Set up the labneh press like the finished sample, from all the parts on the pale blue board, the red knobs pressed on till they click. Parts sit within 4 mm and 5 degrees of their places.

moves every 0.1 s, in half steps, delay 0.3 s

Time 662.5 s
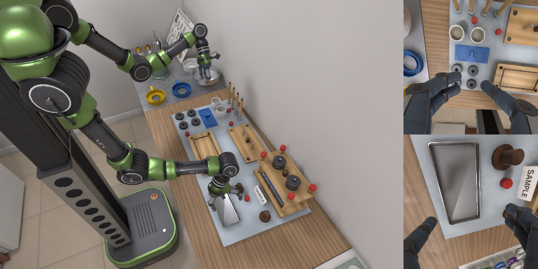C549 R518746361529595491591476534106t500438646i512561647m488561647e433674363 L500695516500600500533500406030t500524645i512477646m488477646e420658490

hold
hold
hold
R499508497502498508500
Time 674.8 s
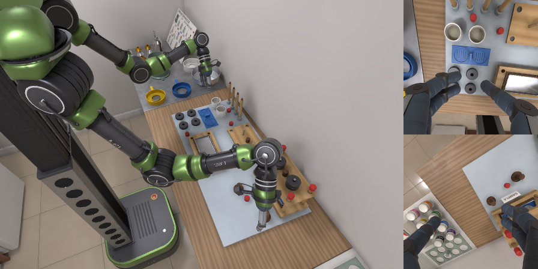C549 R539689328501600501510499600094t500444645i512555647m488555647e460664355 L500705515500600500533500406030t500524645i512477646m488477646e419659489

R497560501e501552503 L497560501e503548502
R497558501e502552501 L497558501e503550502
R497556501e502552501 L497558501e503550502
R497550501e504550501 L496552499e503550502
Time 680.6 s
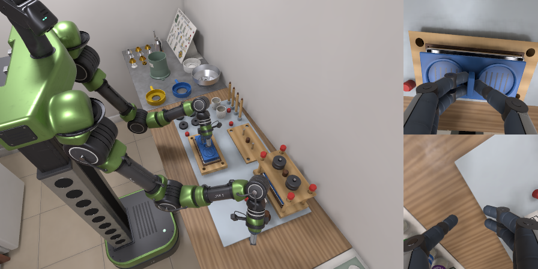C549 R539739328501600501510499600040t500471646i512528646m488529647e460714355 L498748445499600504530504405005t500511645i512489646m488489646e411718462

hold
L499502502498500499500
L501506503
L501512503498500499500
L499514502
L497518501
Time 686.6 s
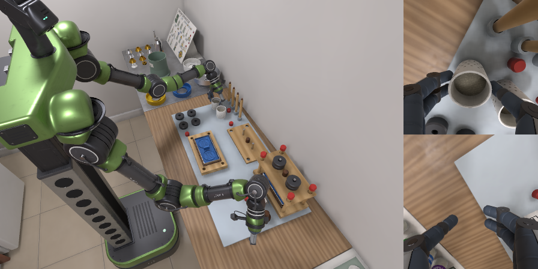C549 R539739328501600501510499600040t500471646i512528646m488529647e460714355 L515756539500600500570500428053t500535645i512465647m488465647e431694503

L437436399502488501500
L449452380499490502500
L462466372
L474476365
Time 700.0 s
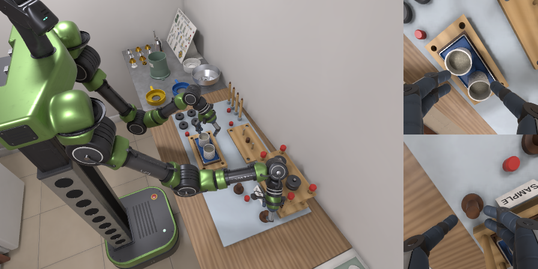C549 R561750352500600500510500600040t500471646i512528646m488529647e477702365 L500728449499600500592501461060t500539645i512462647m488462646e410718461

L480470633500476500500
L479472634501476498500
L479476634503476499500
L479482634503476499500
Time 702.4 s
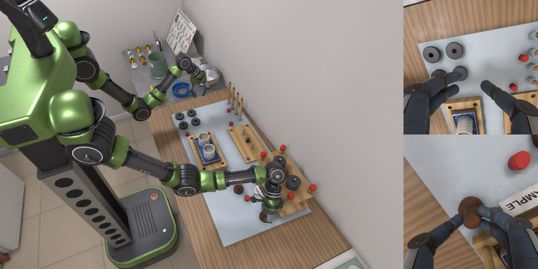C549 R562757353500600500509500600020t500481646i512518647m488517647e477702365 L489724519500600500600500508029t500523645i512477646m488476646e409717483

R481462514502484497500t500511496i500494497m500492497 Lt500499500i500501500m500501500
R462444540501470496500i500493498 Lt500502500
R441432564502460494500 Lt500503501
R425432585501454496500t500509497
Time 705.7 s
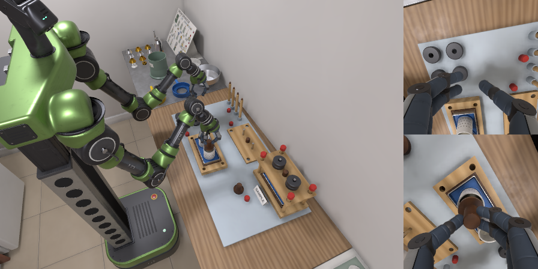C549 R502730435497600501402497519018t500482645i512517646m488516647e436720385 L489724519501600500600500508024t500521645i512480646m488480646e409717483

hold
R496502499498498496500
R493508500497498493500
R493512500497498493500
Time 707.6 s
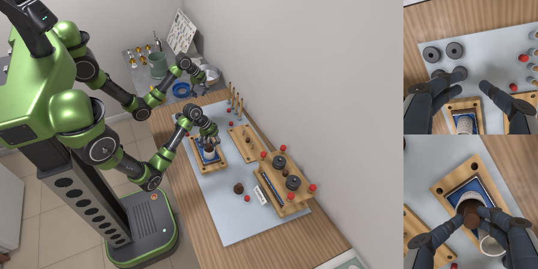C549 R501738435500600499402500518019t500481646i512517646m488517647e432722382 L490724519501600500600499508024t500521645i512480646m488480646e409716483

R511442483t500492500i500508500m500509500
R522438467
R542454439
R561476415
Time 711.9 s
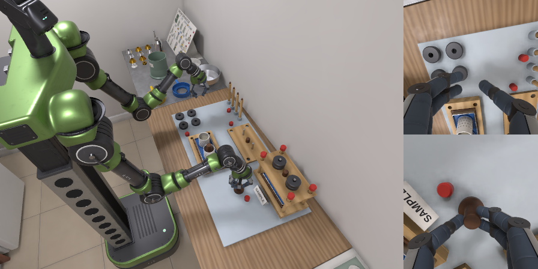C549 R536757388500600500402500518018t500482645i512517647m488517646e438723368 L490724519500600500600500508024t500521645i512480646m488480646e409716483

R448406583
R442414591
R439422596
R436428601
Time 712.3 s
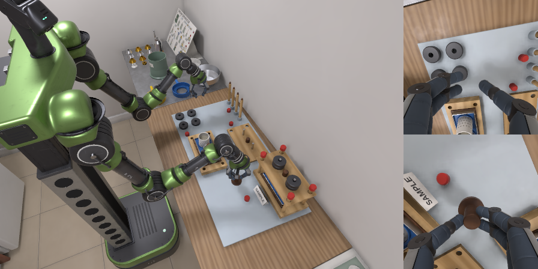C549 R532743395500600500402500518017t500482645i512516647m488517646e440722371 L490724519500600500600500508024t500521645i512480646m488480646e409716483

R435436603501500503500
R434446607
R432454611
R430464614501500503500
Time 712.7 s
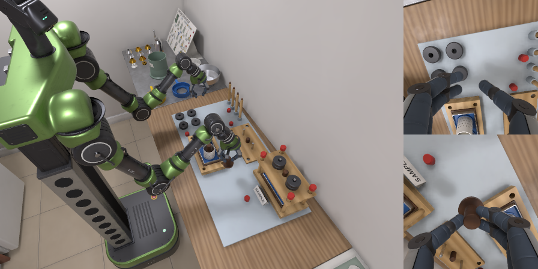C549 R522729411500600500402500518017t500482645i512516647m488517646e442720378 L490724519500600500600500508024t500521645i512480646m488480646e409716483

R427474615
R427490615
R429506611501500503500
R438530598
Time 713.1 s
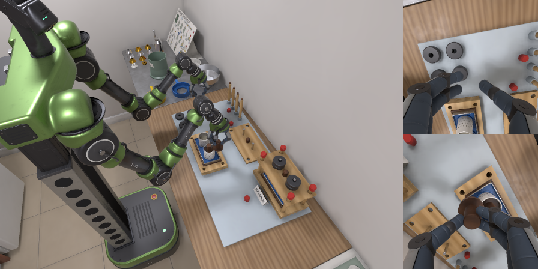C549 R511721430498600500402498518017t500482645i512516647m488517646e443718387 L490724519500600500600500508024t500521645i512480646m488480646e409716483

R451548578
R468552548502500501500
R482544524
R493526507
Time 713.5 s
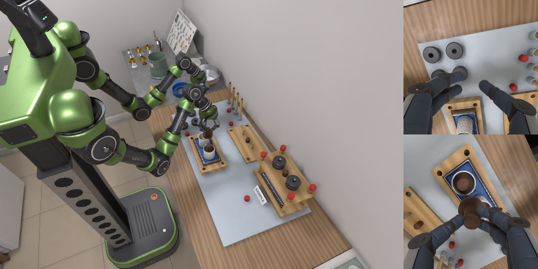C549 R499722449497600500402497518017t500482645i512516647m488517646e440715396 L489724519501600500600500508024t500521645i512480646m488480646e409716483

hold
hold
hold
hold
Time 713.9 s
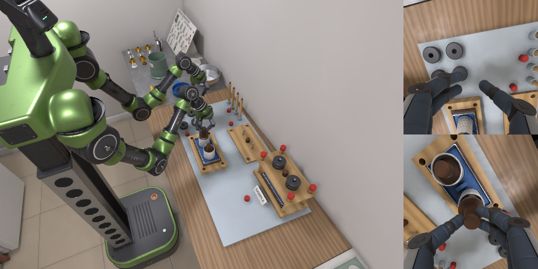C549 R495729456497600500402497518017t500482645i512516647m488517646e437716397 L489724519501600500600499508024t500521645i512480646m488480646e409716483

hold
hold
R499500494
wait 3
R497502498501500498500
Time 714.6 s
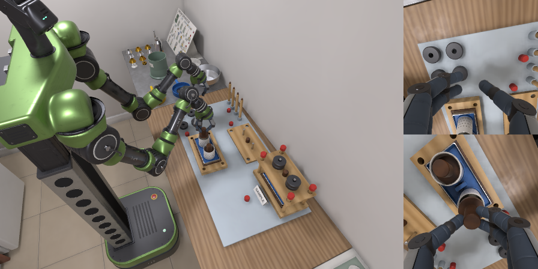C549 R495730456497600500402497518017t500482645i512516647m488517646e437716396 L489724519501600500600499508024t500521645i512480646m488480646e409716483

R497506498501500496500
R497512498
R497518498
R498528496
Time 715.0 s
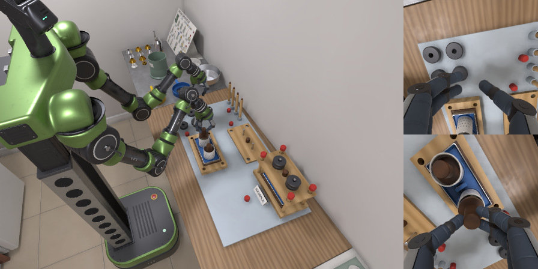C549 R495730455497600500402497518017t500482645i512516647m488517646e437716396 L489724519501600500600499508024t500521645i512480646m488480646e409716483

R499534497
R499532497
R498526499
hold
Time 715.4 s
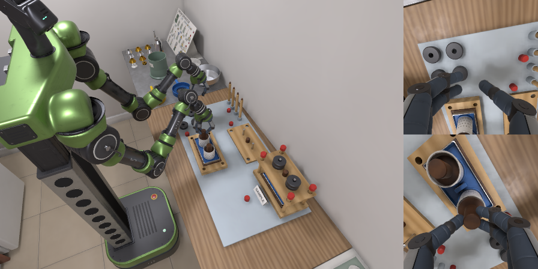C549 R495734455499600500402499518017t500482645i512516647m488517646e436717394 L489724519501600500600499508024t500521645i512480646m488480646e409716483

R498506499
hold
hold
R499498497t500505499i500496499m500496499 L518494509
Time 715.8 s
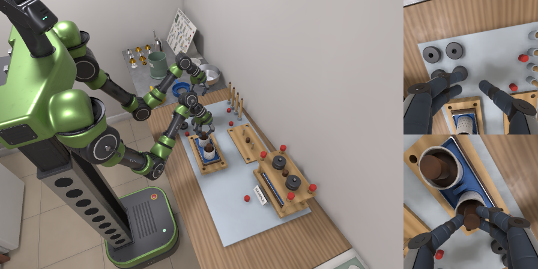C549 R495738455499600500402499518017t500482645i512516647m488517646e435718393 L489724519501600500600499508024t500521645i512480646m488480646e409716483

Rt500499500i500500501m500500501 L541486522
R499496497t500498500i500502500m500502500 L571476542
R499494497t500497500i500503500m500503500 L595470556
R498474499t500497499i500504499m500504499 L610462565
R499452494t500493500i500508500m500508500 L615458569
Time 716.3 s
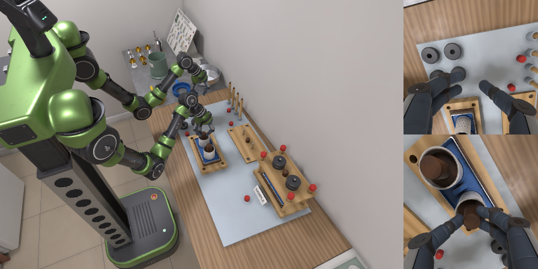C549 R495738455499600500402499518018t500482645i512517647m488517647e435718393 L492723521501600500600500507024t500521645i512480646m488480646e411715485

R500432474499504494500t500490500i500510500m500510500 L617458570
R502424446498508489500 L617464570
R503432411499514487500i500505500 L618482568503500499500
R503446382498516489500 L615500566
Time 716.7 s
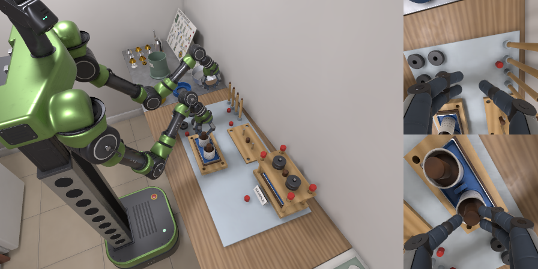C549 R495735455499600501402499518027t500477645i512521647m488522646e435718394 L510718531500600499600500508024t500521645i512480646m488480646e426703493

R505460365499518490500 L590520549
R504470356498520492500 L560532532
R503476354499522494500 L531528515
R503480354499524494500
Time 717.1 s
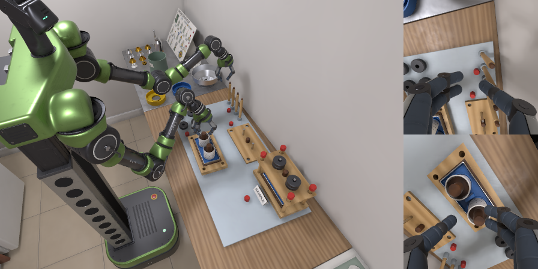C549 R496723443505600500403505524043t500469645i512529647m488530647e435719390 L530715544499600500600501508024t500521645i512480646m488480646e440684502

R503484354499524497500
R503488354501526498500
R503490354502528501500
R503494354502530504500
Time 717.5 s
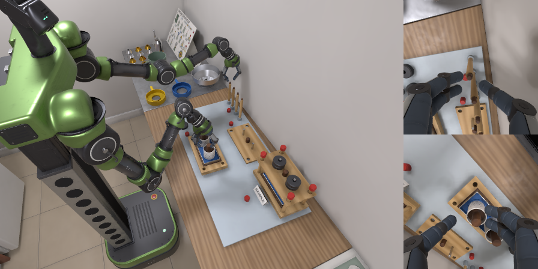C549 R497719422509600499406509534043t500469645i512530647m488530647e431723379 L538719548499600500600501508024t500521645i512480646m488480646e445674504

R503498354501532506500
R502502355503534507500
R504510356502536508500
R505522365501538510500
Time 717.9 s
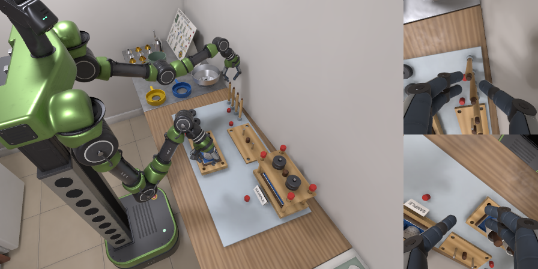C549 R498717394509600499414508550043t500469645i512530647m488530647e428725370 L538719548500600500600500508024t500521645i512480646m488480646e445674504

R506534393501534510500
R502540427502526508500
R501530462499516504500
R499516483
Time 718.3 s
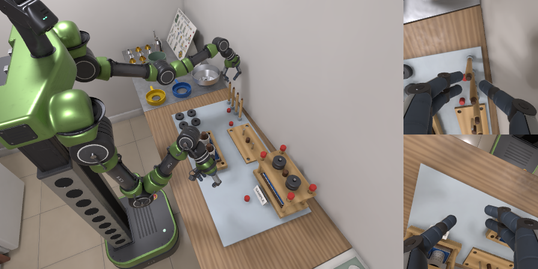C549 R499718370504600500426503567043t500469645i512530647m488530647e426725365 L538719548500600500600500508024t500521645i512480646m488480646e445675504

hold
hold
hold
hold
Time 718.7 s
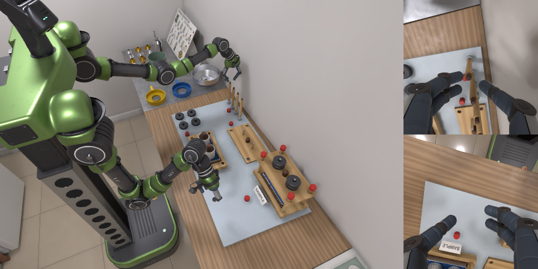C549 R499724361500600500434500575043t500469645i512530647m488530647e424726363 L538719548500600501600500507024t500521645i512480646m488480646e445674504

hold
hold
R499500502
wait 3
L497514498t500497500i500503500m500503500
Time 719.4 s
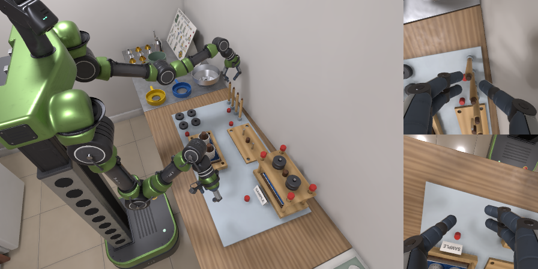C549 R499724361500600500435500576043t500469645i512530647m488530647e424726363 L538719548500600501600500507024t500521645i512480646m488480646e445674504

L497532498t500497499i500502500m500501500
L497552498t500497500i500502500m500502500
L496560499t500498500
L496554499500498500500t500495499i500503499m500504499
L496540499t500499500i500501500m500501500
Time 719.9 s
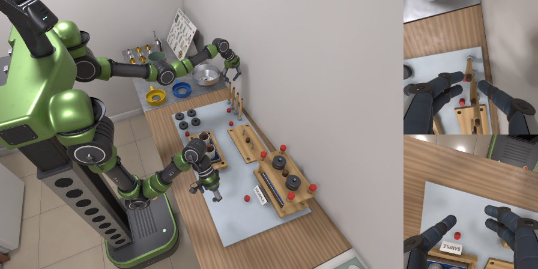C549 R499724361500600500435500576043t500469645i512530647m488530647e424726363 L538722548500600500600500507021t500519645i512482646m488481646e445675504

L498522499t500497499i500503499m500502499
Lt500502501i500499501m500500501
Li500499501
L497498498
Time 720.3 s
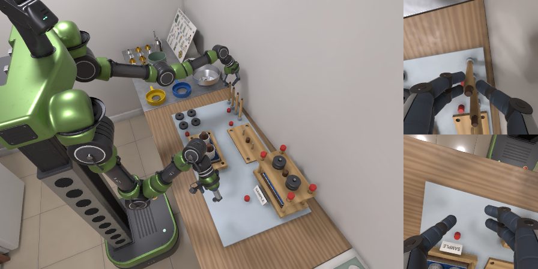C549 R499724361500600500435500576043t500469645i512530647m488530647e424726363 L538730548500600500600500508016t500516645i512483646m488483646e445676504

hold
hold
Lt500497501i500504500m500504500
Lt500497500
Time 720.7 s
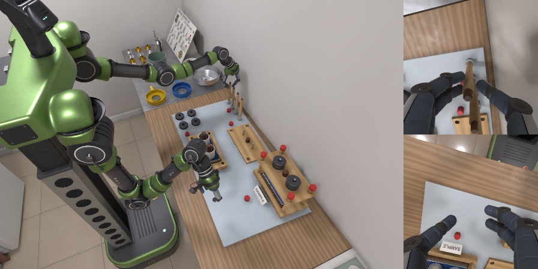C549 R499724361500600500435500576043t500469645i512530647m488530647e424726363 L538732548500600500600500508017t500517645i512483647m488483647e445676504

Lt500496500i500504499m500504499
Lt500495499i500504499m500504499
Li500504499m500504499
Lt500495499i500504499m500504499
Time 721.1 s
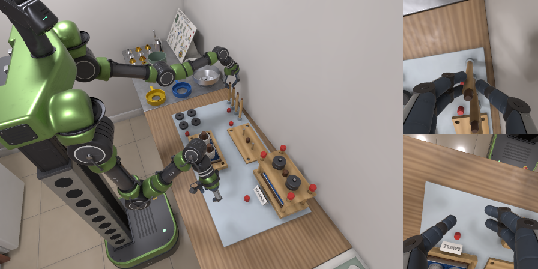C549 R499724361500600500435500576043t500469645i512530647m488530647e424726363 L538732548500600500600500508012t500515646i512486647m488486647e445676504

Lt500495499i500504499m500504499
hold
Lt500494498
Lt500493498
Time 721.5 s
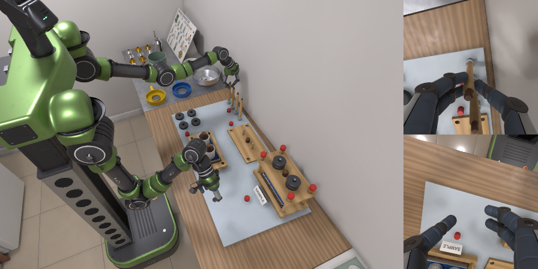C549 R499724361500600500435500576043t500469645i512530647m488530647e424726363 L538732548500600500600500508007t500512646i512488646m488488646e445676504

Lt500493497
Lt500493497
hold
hold
L498482499
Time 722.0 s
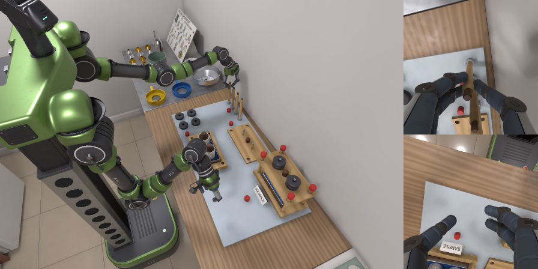C549 R499724361500600500435500576043t500469645i512530647m488530647e424726363 L538732548500600500600500508006t500511646i512488647m488488646e445676504

L498466499
L497448498500502500500
L492440490500504500500
L473436465500510500500
